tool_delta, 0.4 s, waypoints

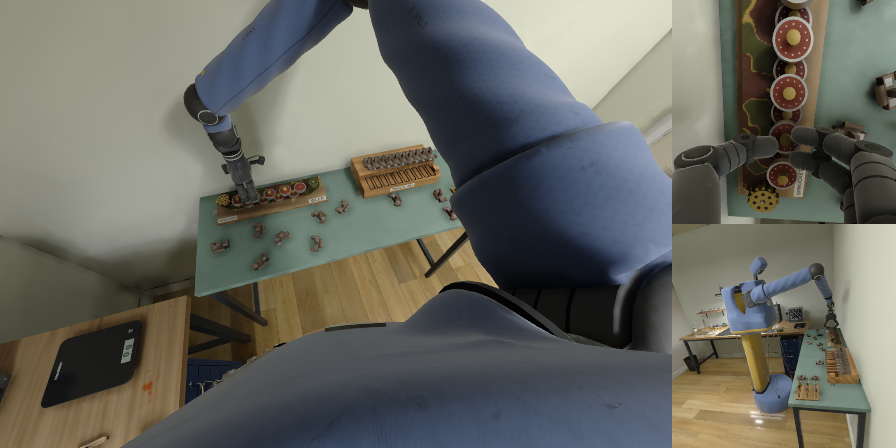R -314 649 551, 0 100 1, 28 1 -96, 13, tips 0 -18 158, 15 17 160, -15 17 160. Base. Head -16 57. Camera 1527, 0 84 54, 100 0 0

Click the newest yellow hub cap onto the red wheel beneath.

R500517499500500500501t500500500i500500500m500500500 B500500500
